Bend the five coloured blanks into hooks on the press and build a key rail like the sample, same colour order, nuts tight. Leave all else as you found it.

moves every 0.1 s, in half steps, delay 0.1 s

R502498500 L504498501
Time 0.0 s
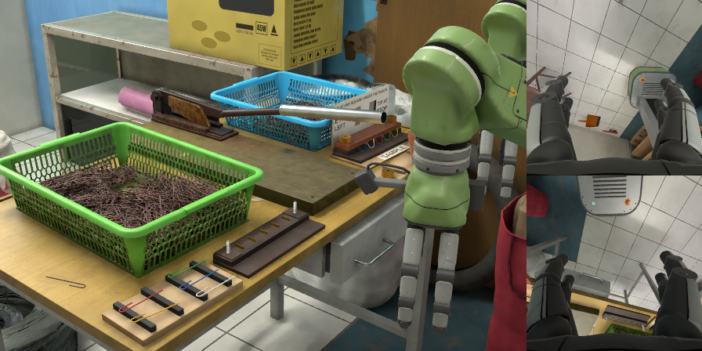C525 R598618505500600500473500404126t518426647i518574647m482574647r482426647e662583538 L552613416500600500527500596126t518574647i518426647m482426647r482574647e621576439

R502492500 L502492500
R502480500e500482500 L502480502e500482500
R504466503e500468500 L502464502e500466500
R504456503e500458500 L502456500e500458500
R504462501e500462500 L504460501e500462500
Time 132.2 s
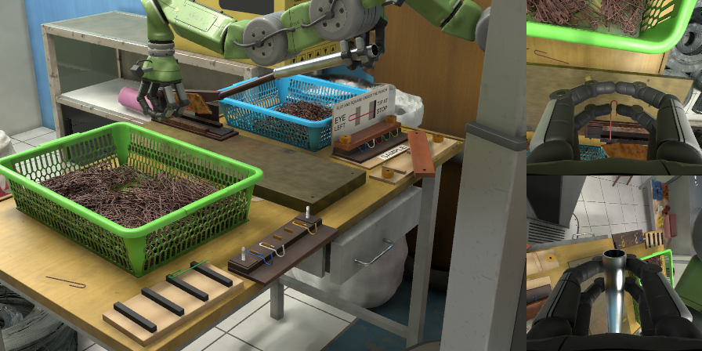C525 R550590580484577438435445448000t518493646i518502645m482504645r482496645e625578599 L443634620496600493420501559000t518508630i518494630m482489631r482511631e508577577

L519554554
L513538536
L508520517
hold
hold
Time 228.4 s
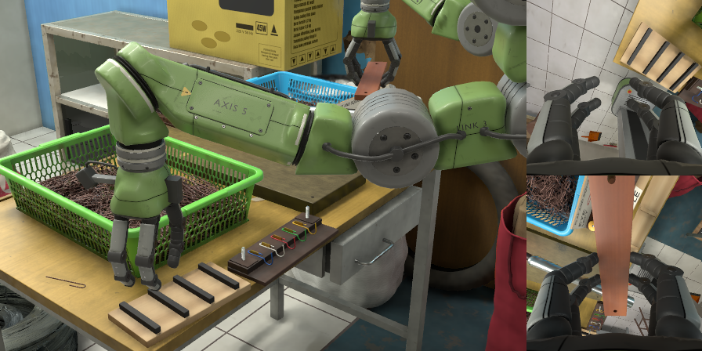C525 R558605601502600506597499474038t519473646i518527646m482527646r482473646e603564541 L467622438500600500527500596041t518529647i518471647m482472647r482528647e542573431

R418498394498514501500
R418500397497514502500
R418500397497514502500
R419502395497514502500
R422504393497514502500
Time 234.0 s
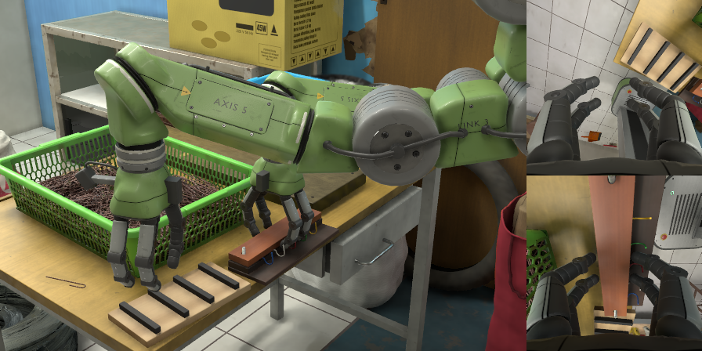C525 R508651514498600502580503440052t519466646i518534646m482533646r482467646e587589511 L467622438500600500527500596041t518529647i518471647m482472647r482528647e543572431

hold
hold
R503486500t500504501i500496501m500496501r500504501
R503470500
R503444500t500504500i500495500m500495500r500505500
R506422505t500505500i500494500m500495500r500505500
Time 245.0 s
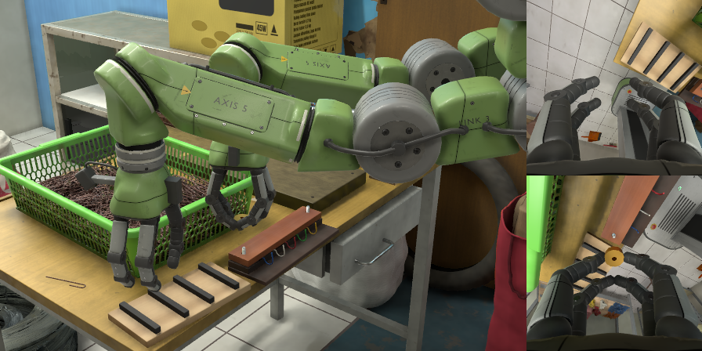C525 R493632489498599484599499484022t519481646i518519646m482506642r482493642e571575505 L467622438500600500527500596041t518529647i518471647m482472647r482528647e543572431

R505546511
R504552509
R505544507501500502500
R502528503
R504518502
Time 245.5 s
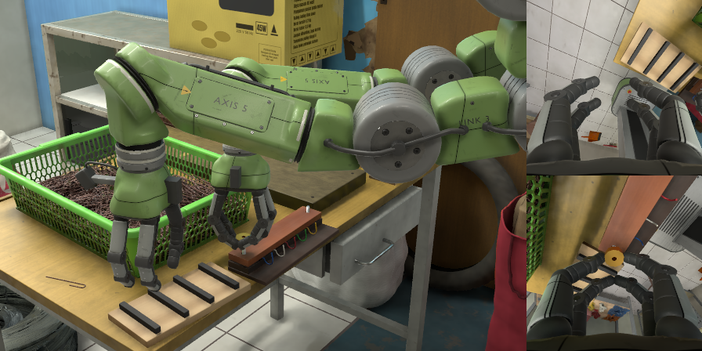C525 R494642491498599484599499484022t519481646i518519646m482506642r482493642e572579506 L467622438500600500527500596041t518529647i518471647m482472647r482528647e543572431

R503512500
R503506500
R503502500
R503500500
hold
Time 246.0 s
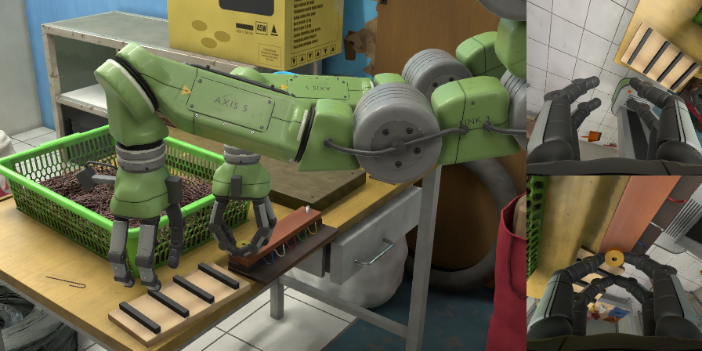C525 R494645491498599485599500484022t519482646i518519646m482506642r482493642e572580506 L467622438500600500527500596041t518529647i518471647m482472647r482528647e543572431

Rt500511497i500484494m500496498r500504498
Rt500504499i500494498m500499499r500502499
Rt500499500i500501500m500501500r500499500
Ri500501500m500501500r500499500
Rt500498500i500501500m500502500r500498500
Rt500498500i500502500m500502500r500498500
Rt500494500i500505500m500508501r500491501
Ri500506500m500514503r500487503
Rt500497500i500503500m500514503r500487503
Rm500511503r500491503
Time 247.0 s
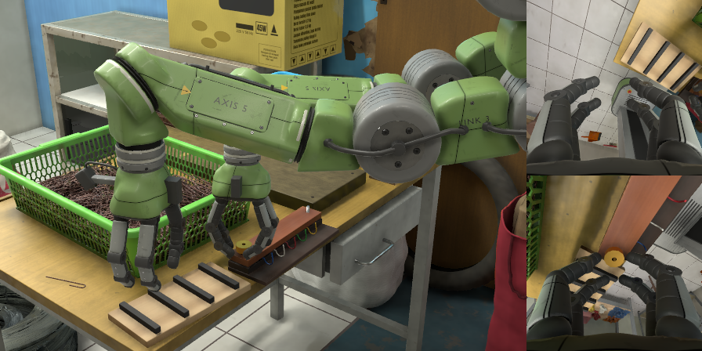C525 R494646491498599485599500484036t519474647i518526646m482517644r482482644e572580506 L467622438500600500527500596041t518529647i518471647m482472647r482528647e543572431

Rr500494502
hold
Rm500502500
hold
Rm500501500
R503496500
R503482500
R504464502
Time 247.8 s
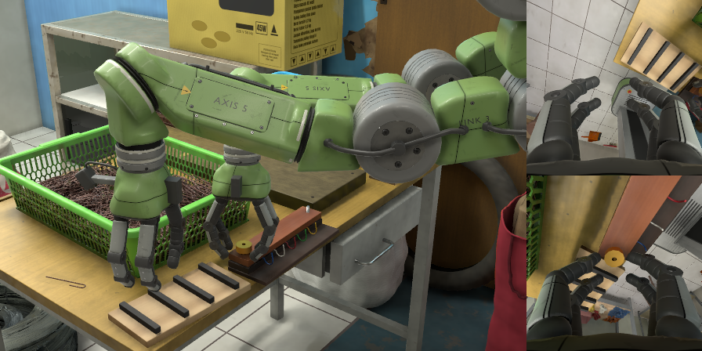C525 R494645491498599485599500484037t519474647i518527646m482526646r482475647e572580506 L467622438500600500527500596041t518529647i518471647m482472647r482528647e543572431

R509442513
R519430533
R536436565502502499500
R551450594
R561458611503502498500
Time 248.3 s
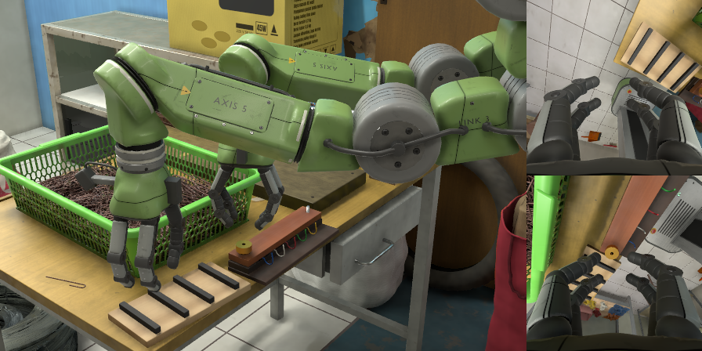C525 R497632498497599485599500484037t519474647i518527646m482526646r482475647e576578509 L467622438500600500527500596041t518529647i518471647m482472647r482528647e543572431

R562458616503504498500
R560458614503504498500
R559458612503502498500
R559458612503502498500
R560458614503504498500
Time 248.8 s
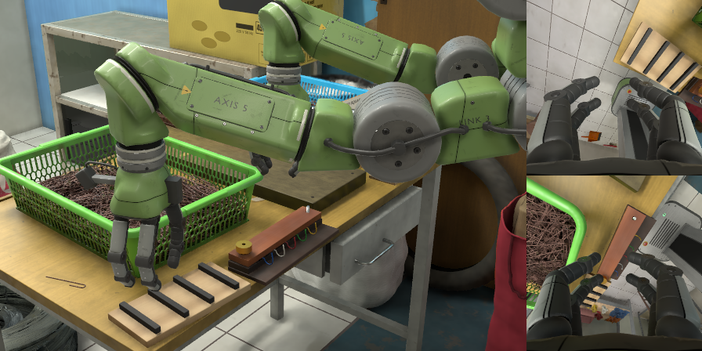C525 R512621527497599487598501481037t519474647i518527646m482526646r482475647e587576518 L467622438500600500527500596041t518529647i518471647m482472647r482528647e543572431

R562460616503504498500
R560460614505502497500
R560460614505502497500
R562460613503504498500
R567466612504504499500
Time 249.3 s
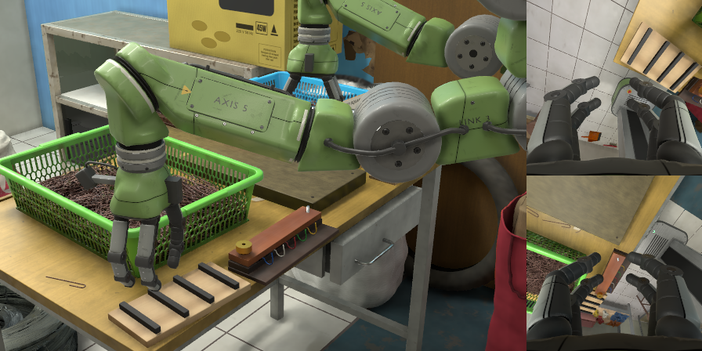C525 R526611556497599490598500478037t519474647i518527646m482526646r482475647e594569527 L467622438500600500527500596041t518529647i518471647m482472647r482528647e543572431

R571472611
R578484607503502498500
R582492603503504498500
R587500603506504498500
R589504599506504498500
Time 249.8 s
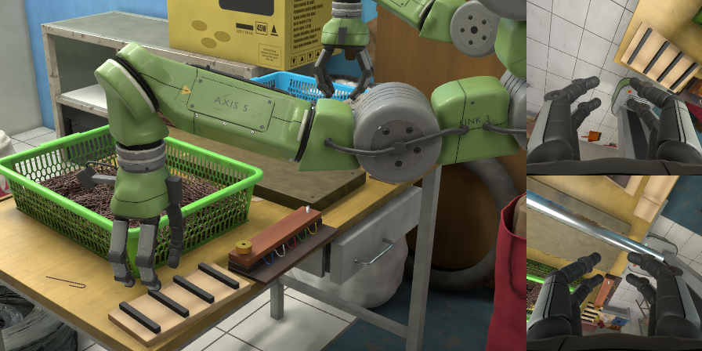C525 R544605584498600492597500475037t519474647i518527646m482526646r482475647e599562537 L467622438500600500527500596041t518529647i518471647m482472647r482528647e543572431

R593514591
R597522586503504498500
R599530582504504499500
R601530581504504499500
R602530580504502499500e530502535
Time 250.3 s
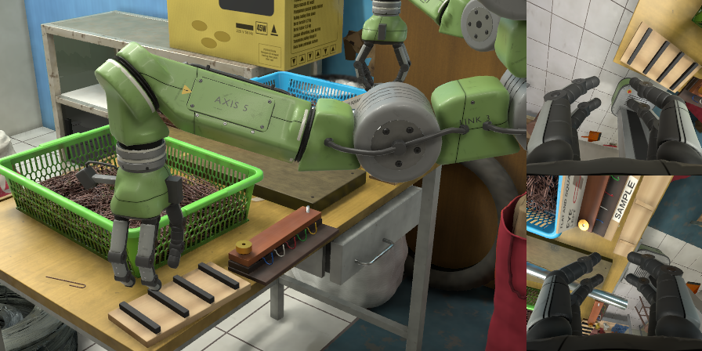C525 R568609608498600495596500472037t519474647i518527646m482526646r482475647e607563545 L467622438500600500527500596041t518529647i518471647m482472647r482528647e543572431

R601532578506502498500
R600532576506504498500
R598532577
R600532579503504498500
R595538575506504498500
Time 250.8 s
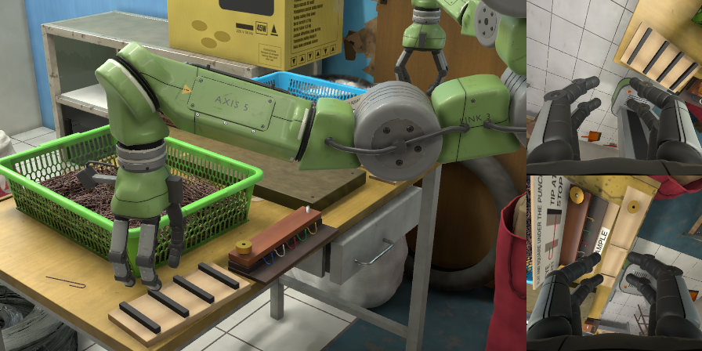C525 R594618629499600497595500469037t519474647i518527646m482526646r482475647e615564556 L467622438500600500527500596041t518529647i518471647m482472647r482528647e543571431

R570556554
R541570530
R515564511
R501544502
R498522497
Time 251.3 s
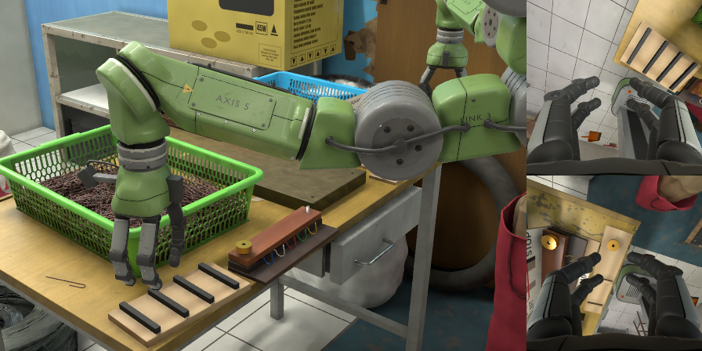C525 R610632641499600499595500468037t519474647i518527646m482526646r482475647e620567565 L467622438500600500527500596041t518529647i518471647m482472647r482528647e543571431

hold
hold
R499498498
R499500498
R497512495
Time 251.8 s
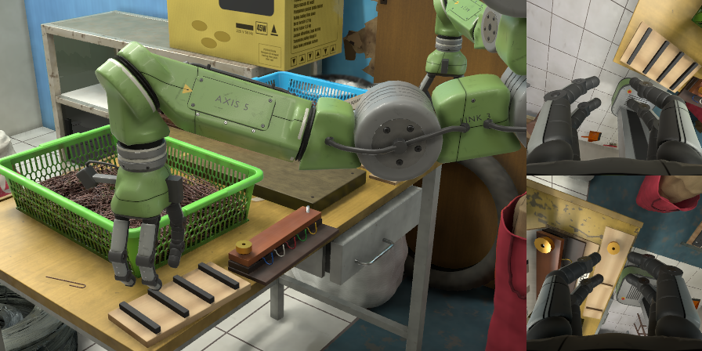C525 R610635641500600500595500468037t519474647i518527646m482526646r482475647e620569565 L467622438500600500527500596041t518529647i518471647m482472647r482528647e543571431

R497526492
R496544488
R495556489502502499500
R496558491
R498548494
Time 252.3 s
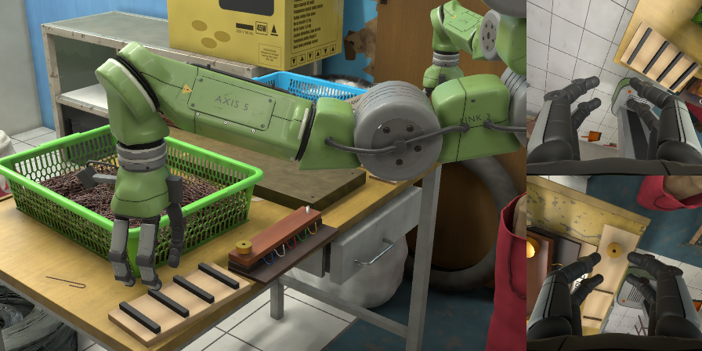C525 R608646639500600500594500467037t519474647i518527646m482526646r482475647e619573564 L467622438500600500527500596041t518529647i518471647m482472647r482528647e543571431

R500534497
R500524497
hold
R500502497
hold
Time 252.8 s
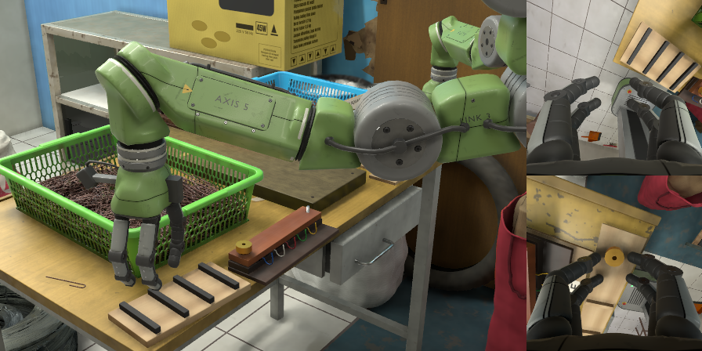C525 R608653639500600500594500467037t519474647i518527646m482526646r482475647e619576564 L467622438500600500527500596041t518529647i518471647m482472647r482528647e543571431

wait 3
R499498496
hold
hold
R500498497
hold
Rt500503500i500498500m500498500r500503500
Rt500508500i500492500m500492500r500508500
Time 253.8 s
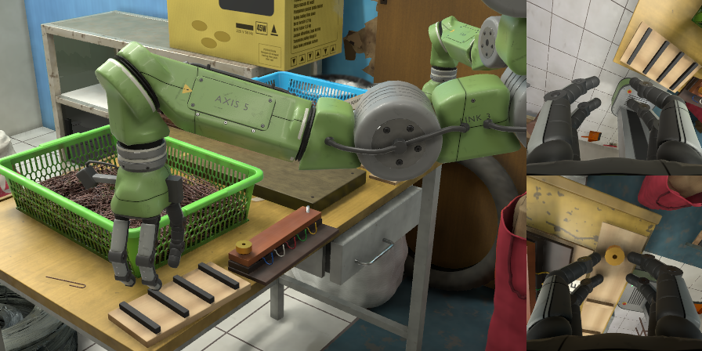C525 R608653639500600500594500467037t519474647i518527646m482526646r482475647e619576563 L467622438500600500527500596041t518529647i518471647m482472647r482528647e543571431

Rt500512500i500488500m500489500r500512500
Rt500511500i500488500m500489500r500511500
Rt500502499i500496499m500498499r500503499
Rt500505496i500489495m500495497r500506496
Rt500510495i500483492m500490495r500511494
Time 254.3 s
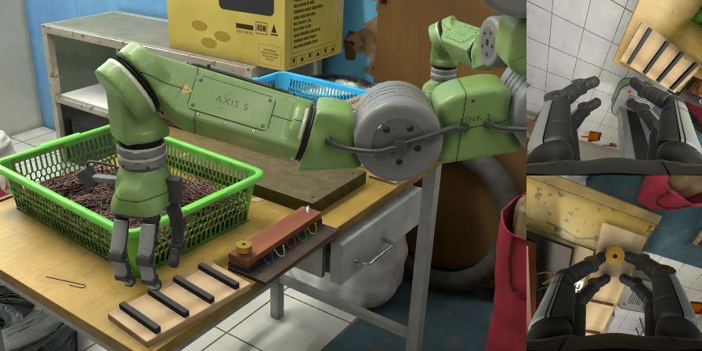C525 R608653639500600500594500467023t519482648i518521648m482515646r482486647e619576563 L467622438500600500527500596041t518529647i518471647m482472647r482528647e543571431

Rt500512495i500483493m500489495r500511495
Rt500514495i500482493m500490496r500510496
Rt500515495
Rm500494498
Ri500481493m500493498
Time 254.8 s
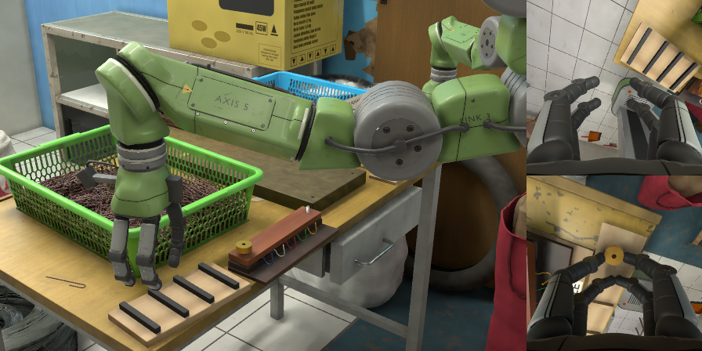C525 R608653639500600500594500467021t519482646i518519646m482507642r482495642e619576563 L467622438500600500527500596041t518529647i518471647m482472647r482528647e543571431

Rt500515494m500493497r500506497
R502494499
R502482499
R500464497
R500440497
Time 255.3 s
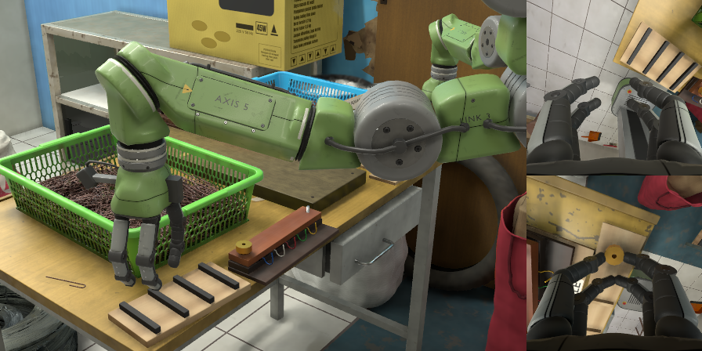C525 R608651639500600500594500467021t519482646i518519646m482507642r482495642e619576563 L467622438500600500527500596041t518529647i518471647m482472647r482528647e543571431

R497416495500498500500
R482400485500492500500
R464394469497482500500
R438410450497470500500
R418430435499460498500
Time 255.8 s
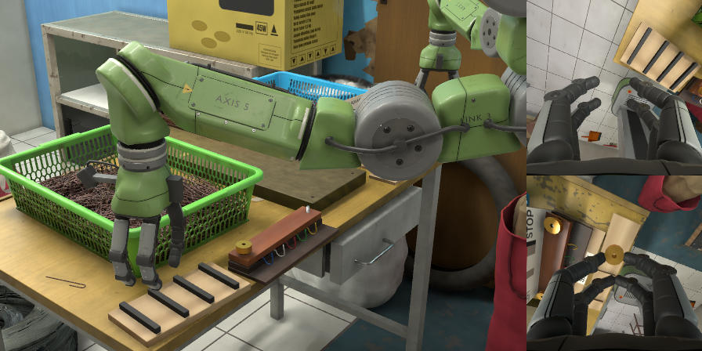C525 R603628635500600501597500475021t519482646i518519646m482507642r482495642e618570560 L467622438500600500527500596041t518529647i518471647m482472647r482528647e543571431

R407448426499454498500
R403450424498452501500 L502500499
R404452423498452501500 L507500510
R404452423498452501500e471470462 L516500526500502500500e502502503
R406454425497452500500e483480480 L525500546500506500500e515508511
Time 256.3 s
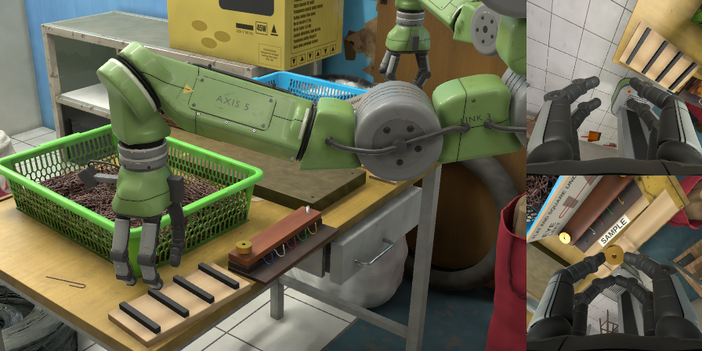C525 R579615617500600501599500515021t519482646i518519646m482507642r482495642e611566548 L467622439500600500527500596041t518529647i518471647m482472647r482528647e543571431

R404456423497452500500e467480474 L533502565500508500500e520516515
R405462420498450501500e468488471 L543504585500508500500e524516517
R407470413498450501500e468494471 L550502599502510499500
R413482407498452501500 L552504605502510499500
R418492401498454501500 L553502607502510499500
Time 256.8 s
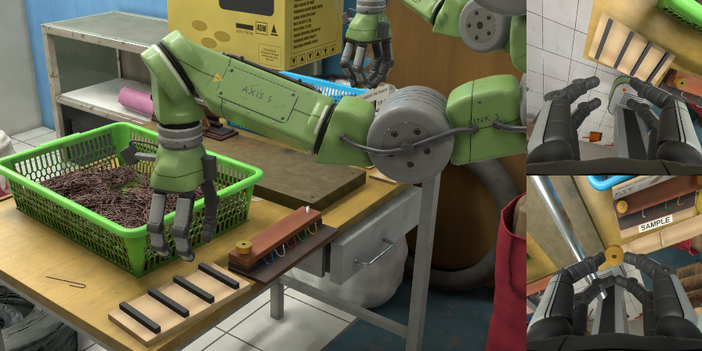C525 R555605596500600501583499556021t519482646i518519646m482507642r482495642e603562539 L477623460500600499534501594041t518529647i518471647m482472647r482528647e549574435

R424502395498452501500e481510462 L558504606502510499500
R431510392500452500500e482514461 L562506603503512500500
R445524387500452500500 L567508599503512500500
R461534386498452501500 L568514589502510499500
R473546382497452500500 L553536561502510499500
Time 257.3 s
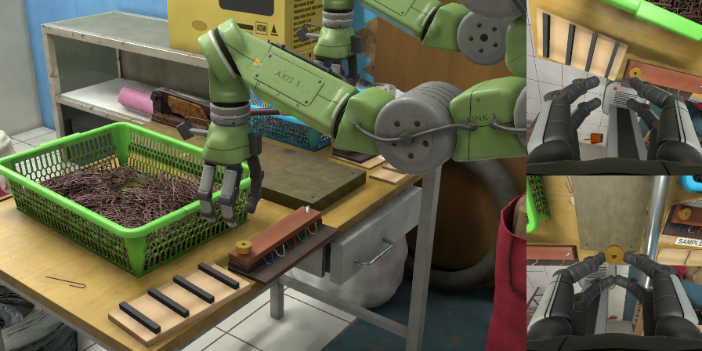C525 R537608569500600501553499585021t519482646i518519646m482507642r482495642e599564528 L493625487499600499543501590041t518529647i518471647m482472647r482528647e554574440

R480550382498452501500 L531554534502510499500
R482552383498452501500 L514556512
R482552388498456501500 L504542502502504499500
R486556410498464501500 L500522497
R492562440498476501500
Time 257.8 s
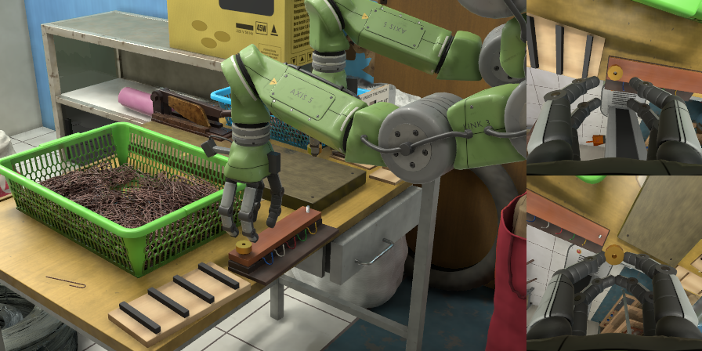C525 R531621539500600501514499599021t519482646i518519646m482507642r482495642e604571517 L498636493500600499549500587041t518529647i518471647m482472647r482528647e555578442

R498556470498488501500
R500542490
R502522499
hold
hold
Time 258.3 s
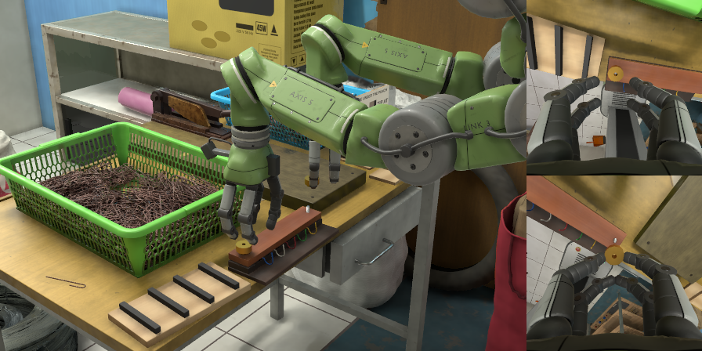C525 R530632534500600500506500600021t519482646i518519646m482507642r482495642e605577515 L498636493500600500549500587041t518529647i518471647m482472647r482528647e555578442

hold
hold
hold
R504500502
hold
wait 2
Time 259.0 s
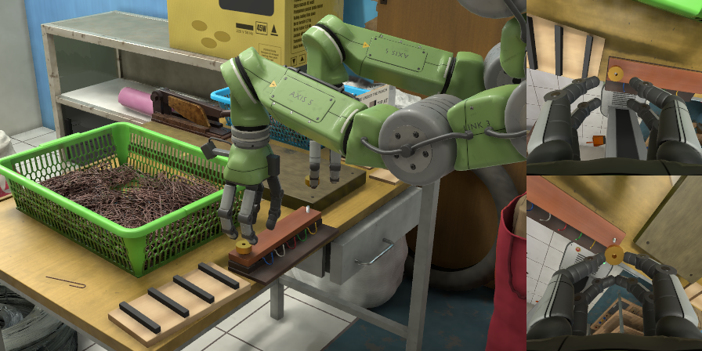C525 R531632534500600500506500600021t519482646i518519646m482507642r482495642e605578515 L498636493500600500549500587041t518529647i518471647m482472647r482528647e555578442

R498512501500488500500 L502508503501490502500
R496526505500474500500 L503520505501478502500
R493542507500464500500 L505528507500474500500
R491550509500460500500 L503530505500476500500
R495544506501472502500 L502526503
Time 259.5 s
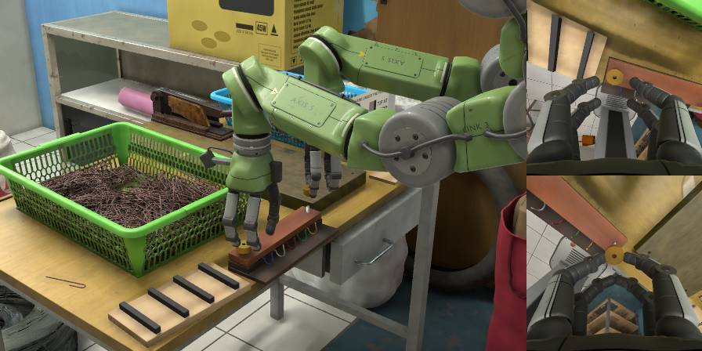C525 R529639535500600500487500599021t519482646i518519646m482507642r482495642e604579515 L499641494500600500536500593041t518529647i518471647m482472647r482528647e555579442

R500530503501488502500 L503520500500494500500
R502518499 L503514500
R503516498 L503512498
L502508499
hold
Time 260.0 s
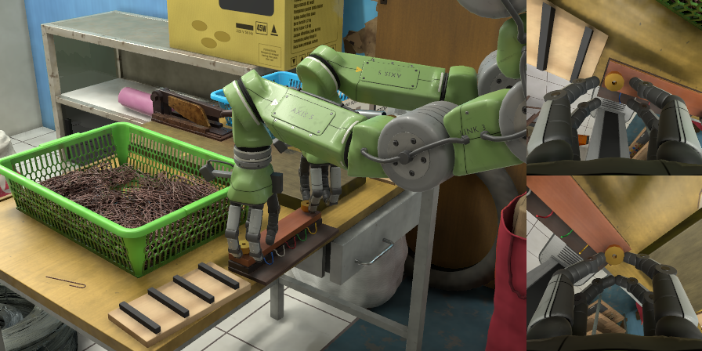C525 R529646536500600500478500597021t519482646i518519646m482507642r482495642e603581516 L499646494500600500532500595041t518529647i518471647m482472647r482528647e555580442

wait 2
Rt500516493i500478491m500491496r500509496 L502500499t500494500i500505500m500505500r500495500
Ri500477491 Lt500489500i500511500m500511500r500489500
Lt500488500i500512500m500512500r500488500
R502500499500506500500 L502500499501506502500t500489500i500512500m500512500r500488500
R501500494500532500500 L499500496501532502500t500497498i500505498m500504498r500496498
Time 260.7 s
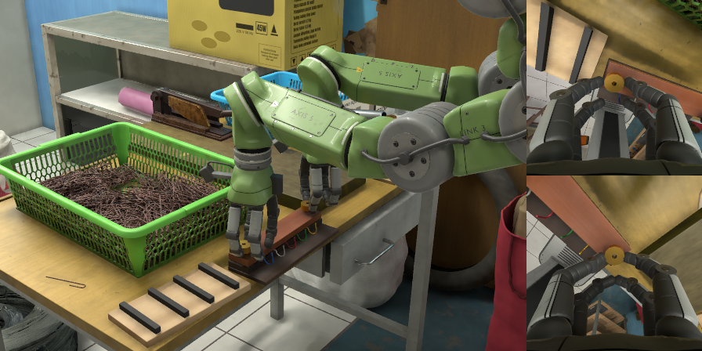C525 R529646536500600500478500598021t519483646i518519646m482507642r482495642e604581515 L499646495500600500532500595024t518520647i518479647m482480647r482520647e555581442

R500500490500562500500 L496500491500562500500t500492496i500514494m500510495r500490495
R500500486500590500500 L492500489499590498500t500486493i500522490m500516492r500484492
R497500485500606500500 L489500488500606500500t500485493i500522490m500515493r500485493
R494500485500614500500 L488498489500612500500t500482493i500524490m500511495r500489495
R492500486500616500500 L487498492500612500500
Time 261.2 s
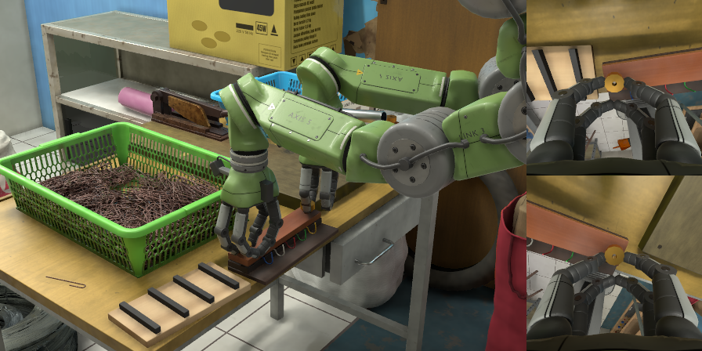C525 R528646533500600500536500593021t519482646i518519646m482507642r482495642e604584515 L497646493500600500579500561021t518518646i518481646m482494642r482506642e555583441

R489502488500616500500 L485498496500612500500i500523491
R489502491500614500500 L484498499500614500500
R488500496500614500500 L484498502501614502500
R487500499500616500500e481502504 L485498506501614502500e493504505
R485502503500616500500 L486498508500614500500
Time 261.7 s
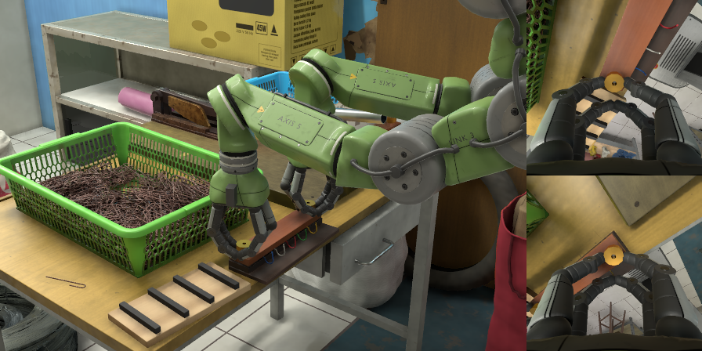C525 R525646530500600500598500519021t519481646i518518646m482507642r482495642e601587515 L493646492501600501594500466021t519518646i518481646m482494642r482506642e552585443

R487502506500616500500 L488498511498614501500
R488500511500616500500 L492500513498614501500
R490500514500616500500 L495500513500614500500
R494502516500616500500 L498498514500614500500
R497502517500616500500 L503498515500614500500
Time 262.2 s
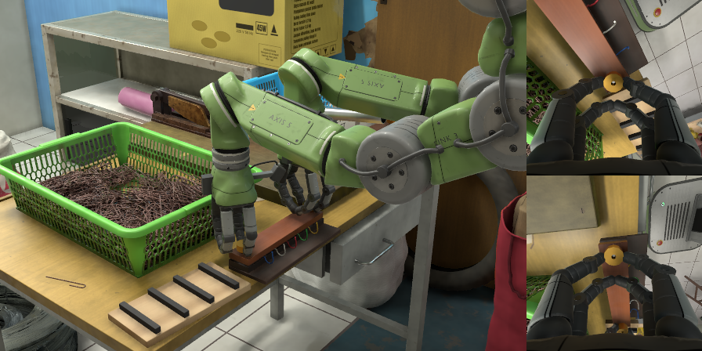C525 R521646531500600500567500425021t519481646i518518646m482507642r482495642e596589516 L490646496501600500520500402021t519517646i518480647m482494642r482506642e549587446

R501502519500616500500 L508500514500614500500
R502502520500616500500 L509500513500614500500t500485494i500526489
R505500518500616500500 L511498512500614500500
R510500518500614500500 L514500510500614503500
R513502515500614500500 L517500507501614502500
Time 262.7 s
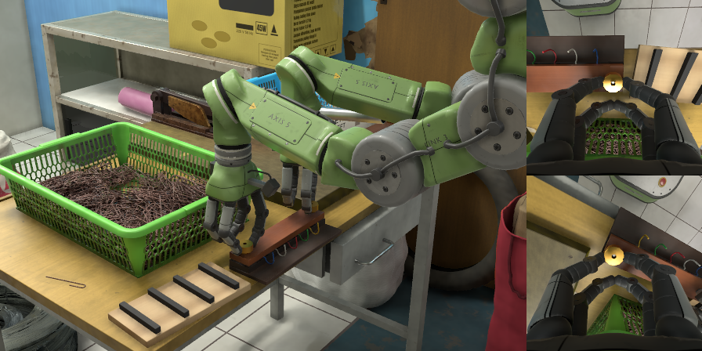C525 R520646536500600500470500404021t519482646i518519646m482507642r482495642e594591517 L491646499501600500428500431021t519517646i518480647m482494642r482506642e548589448

R516500513500616500500 L520500503500614500500
R517500510500616500500 L520500501500614500500
R519502506500614500500 L518500497500614500500
R518500502501614502500 L517500493500614500500
R518500497500614500500 L518500490500612500500
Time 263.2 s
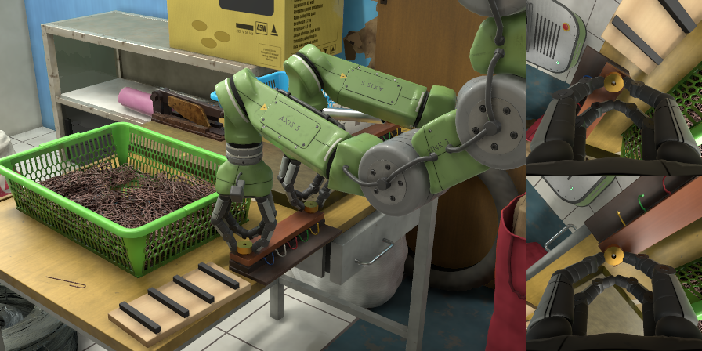C525 R523646539500600500403500475021t519482646i518518646m482507642r482495642e597594518 L496646501500600500403500524021t519517646i518480647m482494642r482506642e551592447

R517500496500602500500 L515500490500600500500
R513500494500584500500 L510500490500582500500
R507500495500550500500 L505500494500550500500
hold
hold
